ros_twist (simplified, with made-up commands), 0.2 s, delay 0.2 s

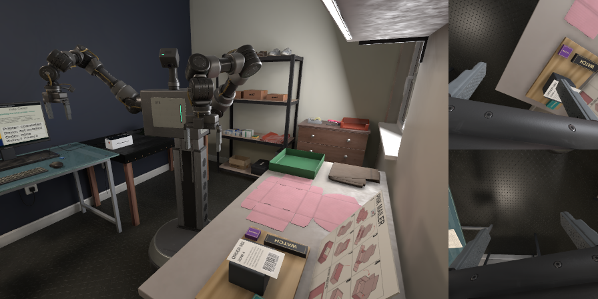R 411 -461 1180, 0 0 -100, 0 100 0, 110. L 520 360 1126, 0 0 -100, 0 100 0, 110. Base. Camera 1266 664 1374, -91 -27 -31, -28 96 0

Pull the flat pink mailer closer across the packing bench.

right_twist: {linear: {x: 0.001, y: 0.002, z: 0.001}, angular: {x: 0.00, y: 0.00, z: 0.00}}
right_gripper: {position: 0.110}
left_twist: {linear: {x: 0.000, y: 0.000, z: 0.000}, angular: {x: 0.00, y: 0.00, z: 0.00}}
left_gripper: {position: 0.110}
cmd_vel: {linear: {x: 0.012, y: 0.000}, angular: {z: 0.52}}
